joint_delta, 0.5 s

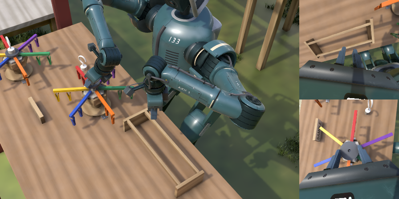R joints 125 2 -114 92 -69 98 -30, 425 -52 935, 15 -50 -85, -95 -30 1, 52. L joints 124 62 -97 122 116 -101 30, 344 242 972, 0 0 -100, -52 -85 0, 22. Torso joints 250. Base. Camera 809 874 1892, -39 -55 -74, -82 57 1

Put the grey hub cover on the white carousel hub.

R489497494506492490510490 B500500500
